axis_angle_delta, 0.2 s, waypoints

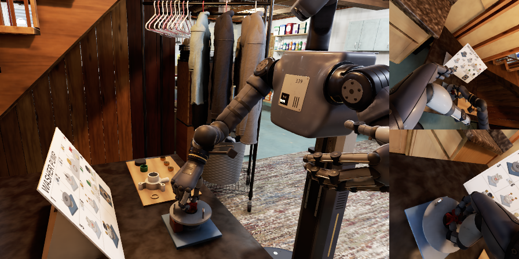R 504 98 839, 1 1 -100, 75 66 1, 7, tips 18 31 106, 18 61 108, 7 45 63, -10 43 56, -22 42 51. L 350 407 1145, 22 -97 -11, -88 -25 41, 96, tips 15 12 123, 21 -106 124, 4 -106 125, -13 -107 122, -28 -104 102. Base. Camera 696 717 1281, -29 -91 -29, -95 30 3

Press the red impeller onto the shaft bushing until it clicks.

right position: 0.0 -0.1 -1.5; rotation: -0.67 0.74 -0.07 0.7; gripper: 0.0; thumb: 0.1 0.8 -0.3; index: 0.1 -0.9 -0.4; middle: 0.0 -0.1 0.0; ring: 0.0 0.0 0.0; little: 0.0 0.0 0.0
left position: 0.2 0.0 -0.1; thumb: 0.0 0.0 0.0
base: 0.0 0.0 0.0
